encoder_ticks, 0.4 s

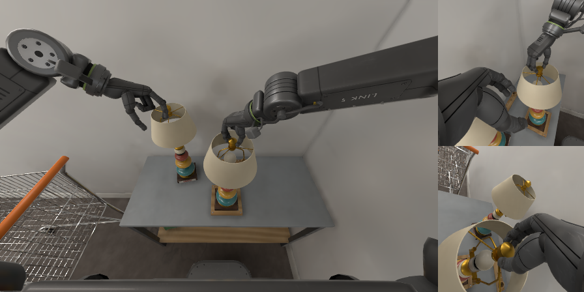R joints 133 36 -126 123 -88 34 -141, 447 -41 483, 0 0 -100, 67 74 0, 22, tips 13 20 105, 20 54 106, 5 55 105, -8 34 55, -18 33 50. L joints 87 66 -63 113 118 -71 17, 430 166 575, -32 -36 -88, -75 67 -1, 47, tips 12 -9 105, 20 -69 105, 5 -69 105, -8 -34 55, -18 -32 50. Torso joints 878. Base. Head 0 48. Camera 133 1 807, 67 0 -74, 0 -100 0
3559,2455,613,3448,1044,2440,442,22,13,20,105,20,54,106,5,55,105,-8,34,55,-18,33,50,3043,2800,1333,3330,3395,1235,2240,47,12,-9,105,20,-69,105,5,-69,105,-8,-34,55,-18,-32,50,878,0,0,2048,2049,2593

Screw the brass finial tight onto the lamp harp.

3615,2322,612,3491,878,2661,1101,5,14,35,101,19,47,104,5,50,104,-8,34,52,-17,34,46,3043,2800,1333,3329,3395,1235,2240,47,12,-9,105,20,-68,105,5,-68,105,-8,-34,55,-18,-32,50,878,0,0,2048,2049,2593
